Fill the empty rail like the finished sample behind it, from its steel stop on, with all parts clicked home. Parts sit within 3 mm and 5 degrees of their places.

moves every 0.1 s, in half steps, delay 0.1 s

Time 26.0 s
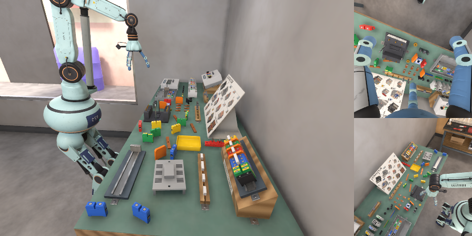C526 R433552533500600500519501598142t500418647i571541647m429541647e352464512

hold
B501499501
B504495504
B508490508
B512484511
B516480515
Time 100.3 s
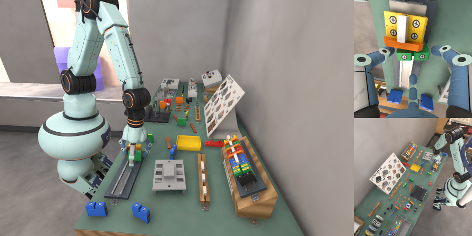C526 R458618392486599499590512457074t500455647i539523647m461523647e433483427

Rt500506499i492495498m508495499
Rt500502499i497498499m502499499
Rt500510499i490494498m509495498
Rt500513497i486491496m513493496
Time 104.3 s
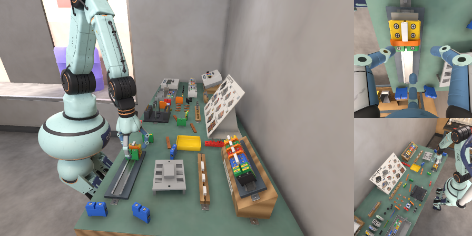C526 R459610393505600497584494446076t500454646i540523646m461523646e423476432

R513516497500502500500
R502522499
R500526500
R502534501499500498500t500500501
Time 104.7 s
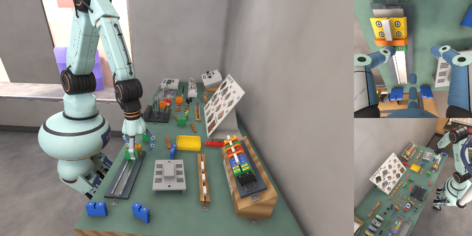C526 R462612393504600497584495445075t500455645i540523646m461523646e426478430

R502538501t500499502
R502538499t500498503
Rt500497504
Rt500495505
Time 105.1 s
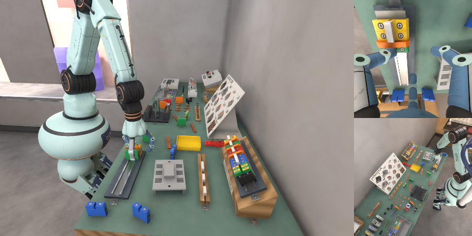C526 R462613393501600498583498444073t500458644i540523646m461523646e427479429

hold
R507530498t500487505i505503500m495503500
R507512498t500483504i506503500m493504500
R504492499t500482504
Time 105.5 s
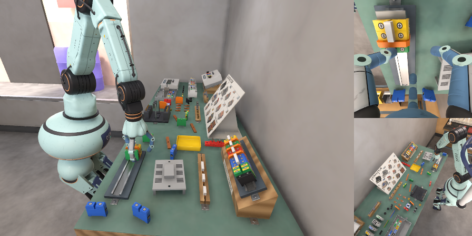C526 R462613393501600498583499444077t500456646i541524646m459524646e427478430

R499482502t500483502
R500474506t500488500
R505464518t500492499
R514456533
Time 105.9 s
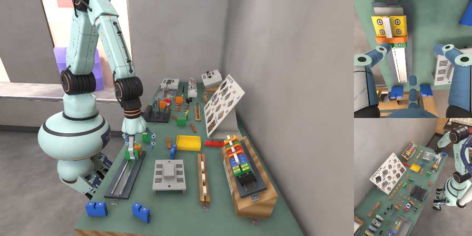C526 R463610392505600496584494445092t500443649i545526646m454526646e424476432

R527468553500498500500t500505498
R537488575t500509498
R547498590501498502500t500509499
R549500597
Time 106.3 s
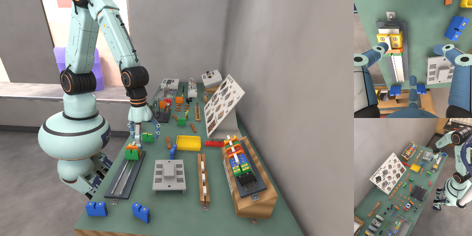C526 R469603406505600496584494446092t500444647i545526646m454527646e421473442

R551500600504498501500
R551498600504498501500
R549500597504498501500
R550500595504498501500
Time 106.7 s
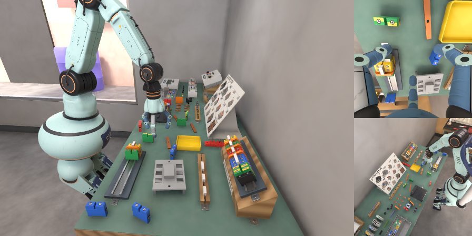C526 R480603428503600497585495447090t500447647i545526646m454527646e425474448

R549500599503498503500
R549500597
R551502598504498501500
R551502598504496501500
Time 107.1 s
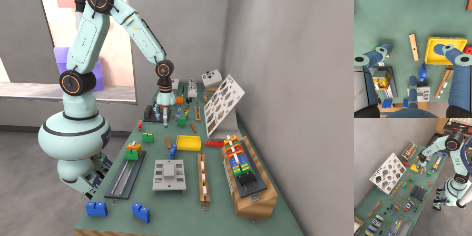C526 R490603446502600498585497448090t500447647i545526646m454527646e429476453

R549502597
R548504595504498501500
R547516590
R540528578502498501500
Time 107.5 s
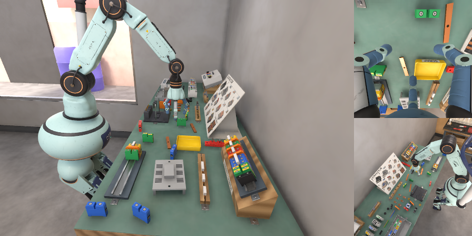C526 R502604470500600500587499450090t500447647i545526646m454527646e439482462

R527528553
R513520527502500501500
R506512510
hold
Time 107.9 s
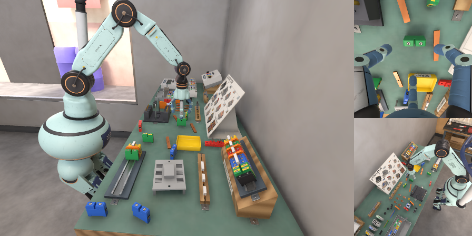C526 R507609480499600500587500450090t500447647i545526646m454527646e444487466

hold
hold
R501518496t500510500i489494500m511494500
R502538494
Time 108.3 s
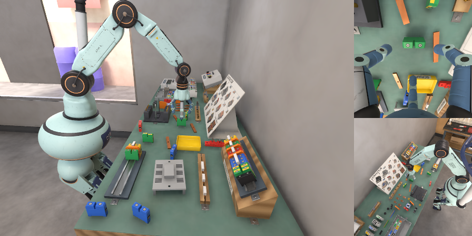C526 R507611480500600500587500450087t500448647i544525646m455526646e445488466

R503550497t500511500i489494500m511494500
R502550499t500507500i499499500
R501538498t500505499i495497499m505497499
R498524499t500505500i496498500m503498500
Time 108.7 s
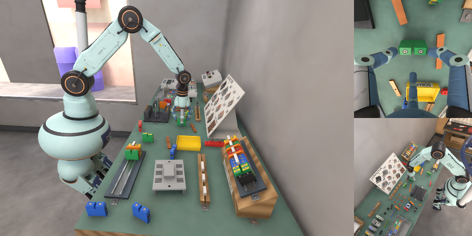C526 R507620479499600500587501450065t500460647i536520646m466520646e450493467

Rt500504500m503498500
R500504500t500503500i497498500m503498500
Rt500508498i491493498m509495498
Rt500513496i485489495m514492495
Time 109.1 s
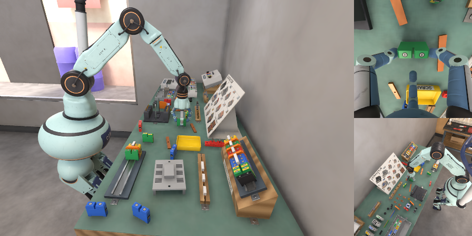C526 R507622479500600500587500450058t500462647i533520646m470517646e451493467

Rt500513496i484489495m513492495
R500500500t500515496i484486494m511494496
R500492500i486484495m506497499
R499478498i489484496m502499501
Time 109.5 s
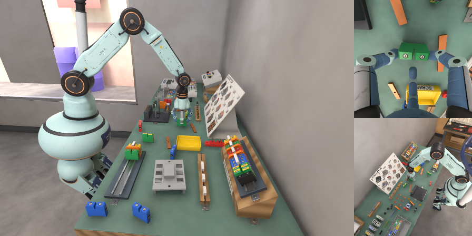C526 R507621479500600500587500450045t500464646i529523646m484509641e450493467

R491454487t500510498i494485497m496502502
R483430472t500507499i497487498m492504503
R467414447t500505499i498488499m491505503
R453414424t500505499i499491499m492504503
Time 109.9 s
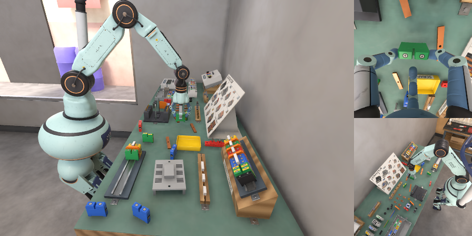C526 R505610475500600500587500450049t500463647i531521646m480511643e445487465

R444424411t500505499i498494499m494503502
R442438405502500501500i496494499m497502501
R444464405t500508498i491491497m502499499
R444486405t500512497i486488495m508495497
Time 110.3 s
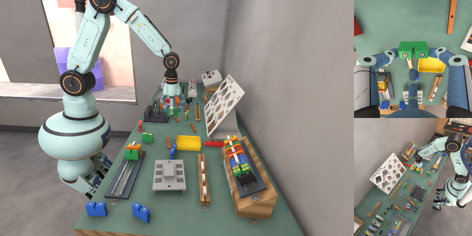C526 R491594453501600502587500450055t500463647i534520647m474515646e425474455

R444498405t500515496i482486493m512493495
R442502405i484486494m509495496
R442502405t500512497i489486496m502499499
R442502403500500500500t500508498i495487498m495503503
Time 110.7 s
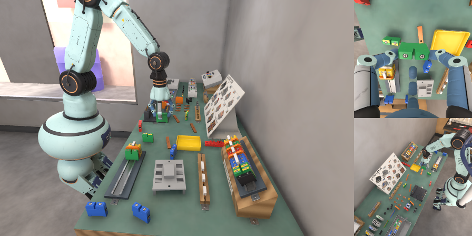C526 R479594432500600502587501450045t500464647i530522646m484509641e418470450

R444500403t500506499i497488499m492505504
R442500403499500502500t500505499i498491499m492505503
R442502405t500504499i498493499m493504502
R440506402i497495499m495503501
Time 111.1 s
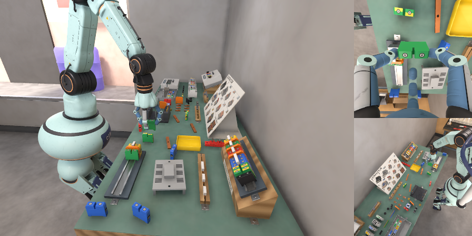C526 R466594411500600503587501450054t500463647i533520647m476514645e415469445

R444516405500500500500t500504499i497495499m496502501
R447530408t500507499i493492498m502499500
R457550425t500511497i487489496m507496497
R468568445t500515496i482486494m513493495
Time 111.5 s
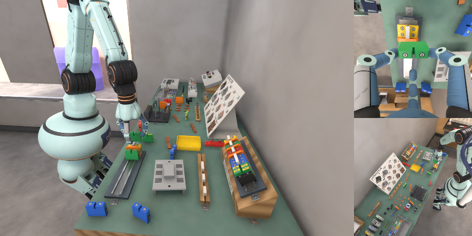C526 R455600393501600504587501450054t500463647i533520647m475514645e417472435

R483570470t500513496i485487494m509495496
R494562490t500510498i491487497m501499500
R501542498t500507499i496488498m494503503
R500522500t500505499i498490499m492505503
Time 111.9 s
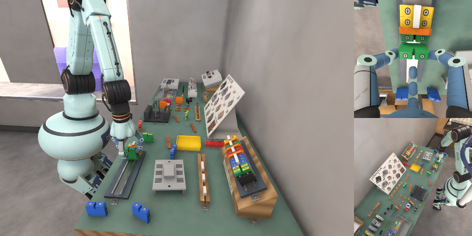C526 R452613389500600504587502450048t500463647i531521647m481511643e424478426

R500508500t500505499i499492499m493504503
Rt500504499i498494499m494503502
Ri498495499m496502501
Rt500503499m497502500
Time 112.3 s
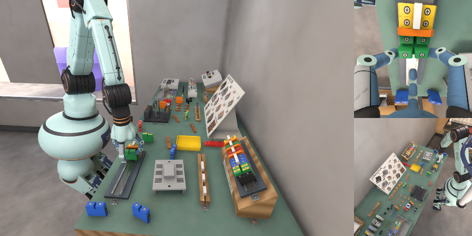C526 R452614389500600504587501450056t500462647i534520647m474515646e424478426

Rt500506498i494493498m500500499
R499504502499508502500t500509498i489490497m505497498
R501510502499514504500t500513497i484488495m511494497
R501512504498510501500t500515496i482486494m512493496
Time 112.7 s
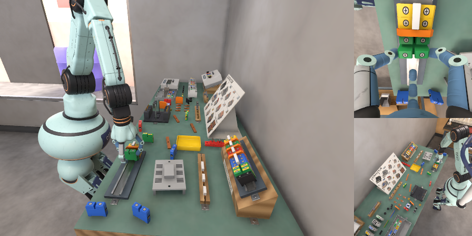C526 R452615389499600503584502446052t500463647i532521647m477513644e425479425

R500510506t500514496i485485494m508495497
R500510508496502499500t500510497i491486496m499500500
R500510506494500500500t500507498i496487497m494504502
R501508502t500506499i498489498m492505503
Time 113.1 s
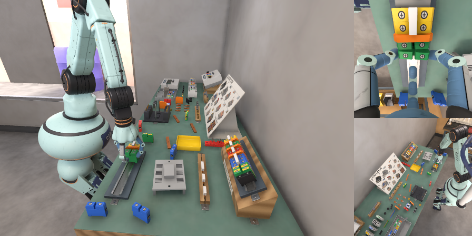C526 R453617391499600500583500445048t500464646i531521647m481510643e426479426

Rt500505499i497492499m492505503
R500502500t500504499i497494499
Rt500506499i495492499m498501501
Ri494493499m501499500
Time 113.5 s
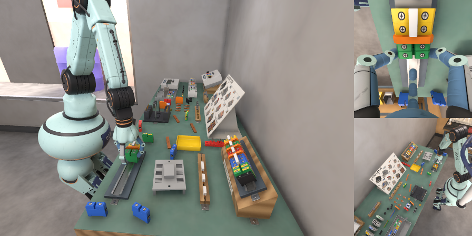C526 R453618391499600499583500445054t500463647i533521647m475514645e426479426

Rt500502500i498497500
Rt500499500i501500500m500500499
Rt500496500i503501500m497502500
Rt500495500i505502500m495503500
Rt500491500i508504500m487507501
Rt500494500i506502500m488507501
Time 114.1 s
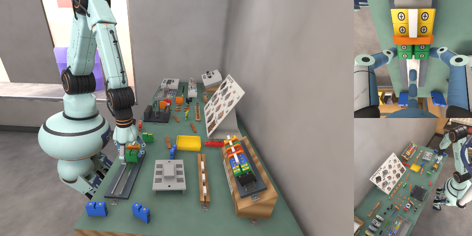C526 R453618391499600499583500445064t500458647i538523647m471517645e427479426

Rt500497500i502500500
hold
hold
hold
R500498500m499501501
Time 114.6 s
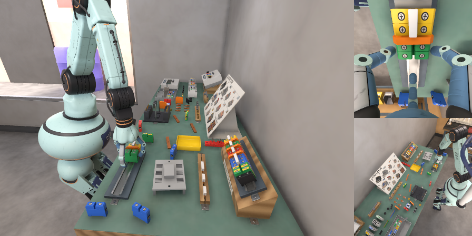C526 R453618391499600499583500445075t500454647i540523647m462522646e427479426

R498492499
R499478498498500499500
R501466496497500497500
R511466497497500495500
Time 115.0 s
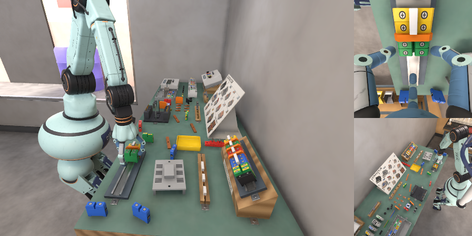C526 R453614390500600498583499445076t500455647i540523647m461523647e424477428

R525474499498500493500
R542488499496498493500
R548498501
R533508501499500498500
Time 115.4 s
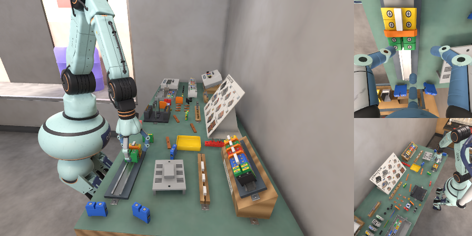C526 R460610390505600496584494445076t500455647i540523647m461523647e424476431

R515516500
R502524499
R500526500
R500534500
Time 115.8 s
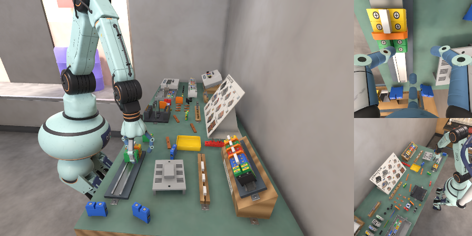C526 R462613390504600496583495445075t500456645i540523647m461523647e426478429

R502540499
Rt500497503
R505536497t500496504
Rt500495505
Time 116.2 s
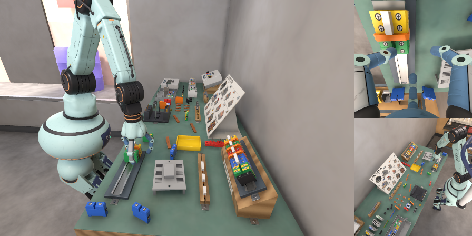C526 R461614390500600498583498444074t500458644i540523647m461523647e428479428

Rt500494505
R505530497t500501504i495497500m505497500
R505512497t500509503i490494500m511494500
R507492498t500510502i490494500m511494500
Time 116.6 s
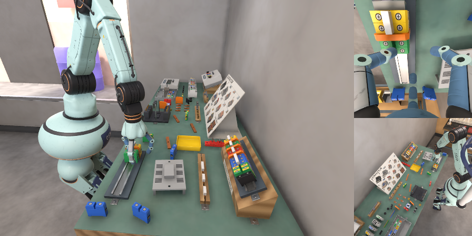C526 R461613390500600498583499444068t500458646i536521647m464521647e427479428

R512484495t500511501i489494500m511493500
R518482495t500513499i489493499m511493499
R543486489t500513500i489493500m511493500
R569494482500500500500t500509500m507496500
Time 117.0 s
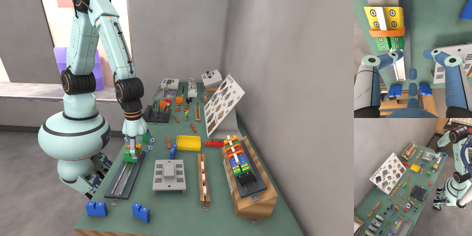C526 R467610389505600496583494445037t500474647i524513647m477513647e426478430

R589500473t500512495i485491493m516491493
R598500469501500502500t500504500i496498500m504498500
R602498469t500514494i484491491m517490491
R602500471502500501500t500525486i471484478m529484477
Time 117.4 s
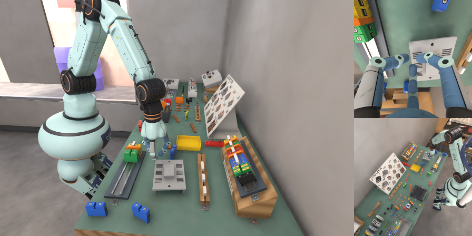C526 R487610382503600497583496445014t500484645i513508644m488507644e437487425

R600500470502500501500t500504498i494497497m506497497
R602500469502500501500t500489506i510507507m489507507
R600500470502500501500t500489506i511507507m488507507
R600500470502500501500t500492504m490506505
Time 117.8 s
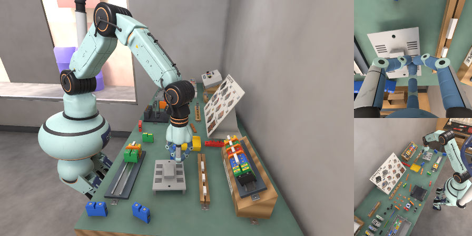C526 R509610376501600499583499445014t500484646i513507645m488507645e448500419

R593500474502500501500i504502502m496503502
R581500477
R552500484500500500500
R527500491
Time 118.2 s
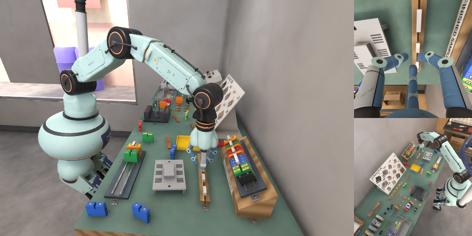C526 R525610371500600500583501445022t500481647i517509647m484510647e456513415

hold
hold
R500500500
hold
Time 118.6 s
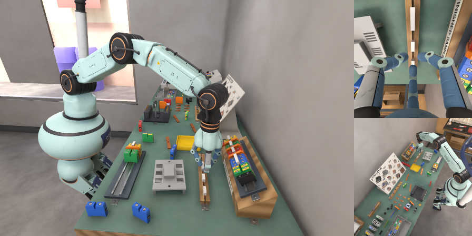C526 R527610371500600500583500445022t500481647i517509647m484510647e458517414

R500504500
R500520500
R500538500
R500552500501502498500
R500556500
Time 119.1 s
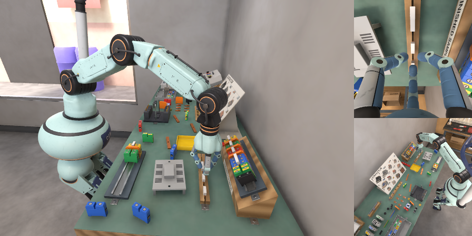C526 R527616371500600500583500445022t500481647i517509647m484510647e459520414

R500546500
R498532499
R500514500
hold
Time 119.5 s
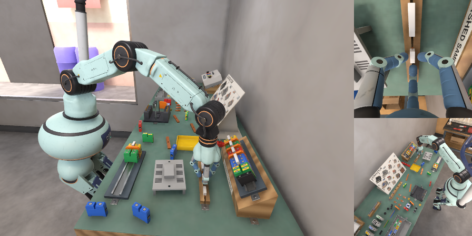C526 R527624371500600500583500444022t500481647i517509647m484510647e460524413

hold
hold
Rt500506500i495497500m505497500
hold
Rt500506500i495497500m505497500
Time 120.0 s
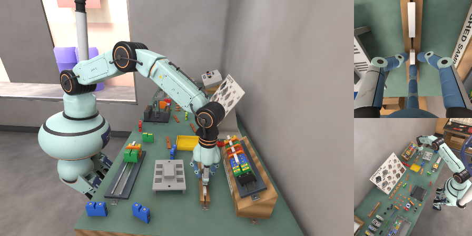C526 R527624371501600500583500444016t500485647i514508647m486508647e460524413

Rt500506499i495497499m505497499
Rt500501499i495497499m501499499
Rt500505497i493496496m507495496
Rt500510495i487493492m514492492
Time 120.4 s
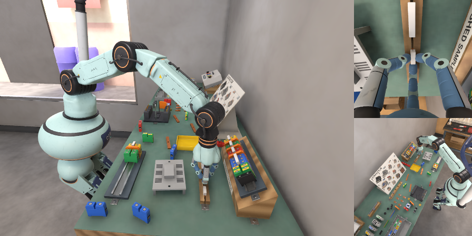C526 R527624371501600500583500444011t500486647i511506647m488507647e460524413

Rt500513493i485492490m516491490
Rt500512494i487492492m515492491
hold
Ri487491492
Rt500512494
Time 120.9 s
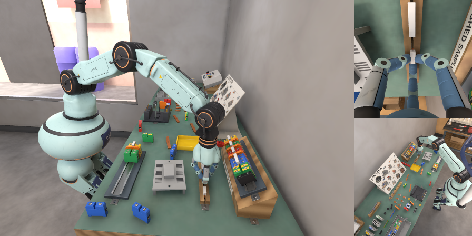C526 R527624371501600500583500444008t500488646i510506646m490506646e460524413

R500496500
R500488500t500513494i486491491m515491491
R498468499i485490490
R498444501t500513493m516491490
R488426505
